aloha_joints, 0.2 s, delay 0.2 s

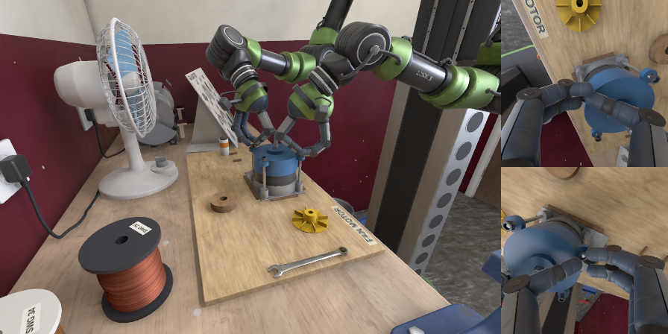R joints -20 25 79 45 -105 95, 544 37 112, -3 5 -100, 45 -89 -5, 4, tips 0 -11 129, 12 10 131, -12 9 130. L joints -9 -10 122 10 -67 167, 467 137 110, 9 -4 -99, 92 -38 10, 0, tips 0 9 127, 12 1 127, -12 -10 131. Torso joints 749. Base. Camera 721 562 322, -27 -86 -44, -95 32 -3
[-0.160, -0.180, 2.129, 0.179, -1.168, 2.909, 0.00, 0.000, 0.009, 0.127, 0.012, 0.001, 0.127, -0.012, -0.010, 0.131, -0.353, 0.430, 1.386, 0.777, -1.826, 1.663, 0.03, 0.000, -0.011, 0.129, 0.012, 0.010, 0.131, -0.012, 0.009, 0.130, 0.749, 0.000, 0.000, 0.000]

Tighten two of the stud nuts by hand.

[-0.036, -0.101, 2.050, 0.599, -1.411, 2.319, 0.00, 0.000, 0.009, 0.127, 0.012, 0.000, 0.129, -0.012, -0.006, 0.129, -0.377, 0.316, 1.559, 0.657, -1.511, 2.105, 0.00, 0.000, 0.000, 0.123, 0.012, 0.000, 0.126, -0.012, 0.001, 0.127, 0.748, 0.000, 0.000, 0.000]
